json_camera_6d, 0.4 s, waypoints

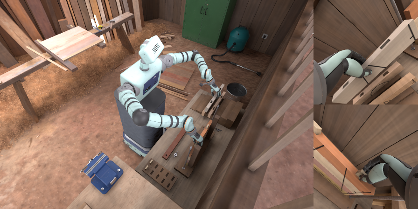R 260 253 1127, -1 65 76, 82 44 -36, 6, tips 12 30 104, 17 49 105, 2 49 105. L 468 -70 1402, 10 69 72, -80 -38 47, 17, tips 13 -33 104, 17 -63 106, 2 -63 106. Base. Camera 1286, 0 -64 -77
{"right": {"position": [0.260, 0.253, 1.127], "rotation": [0.567, -0.622, 0.540, 0.824, 0.437, -0.361], "gripper": 0.006, "thumb": [0.012, 0.030, 0.104], "index": [0.017, 0.049, 0.105], "middle": [0.002, 0.049, 0.105]}, "left": {"position": [0.468, -0.070, 1.402], "rotation": [-0.598, 0.619, -0.509, -0.795, -0.380, 0.472], "gripper": 0.017, "thumb": [0.013, -0.033, 0.104], "index": [0.017, -0.063, 0.106], "middle": [0.002, -0.063, 0.106]}, "base": [0.000, 0.000, 0.000]}

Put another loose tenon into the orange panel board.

{"right": {"position": [0.260, 0.258, 1.133], "rotation": [0.568, -0.621, 0.540, 0.823, 0.438, -0.362], "gripper": 0.000, "thumb": [0.013, 0.037, 0.104], "index": [0.017, 0.044, 0.103], "middle": [0.003, 0.046, 0.105]}, "left": {"position": [0.468, -0.070, 1.401], "rotation": [-0.595, 0.619, -0.513, -0.799, -0.383, 0.464], "gripper": 0.003, "thumb": [0.013, -0.049, 0.098], "index": [0.017, -0.054, 0.105], "middle": [0.003, -0.055, 0.104]}, "base": [0.000, 0.000, 0.000]}
